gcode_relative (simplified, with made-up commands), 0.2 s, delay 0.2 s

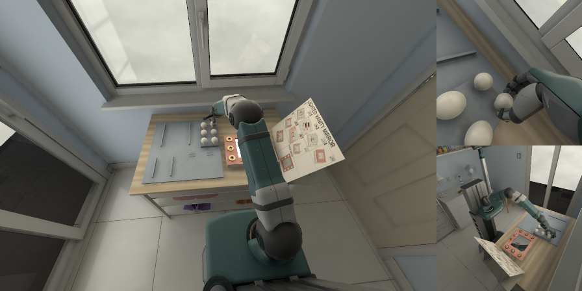R 762 135 826, 0 0 -100, 99 17 0, 33, tips 15 21 124, 24 69 125, 7 69 125. Base. Head -5 52. Camera 15 166 1528, 61 -6 -79, -9 -100 0

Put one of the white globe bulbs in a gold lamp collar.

G91 G1 X-4.1 Y-5.0 Z33.7 A0.1 B0.0 C-0.4 S18.0
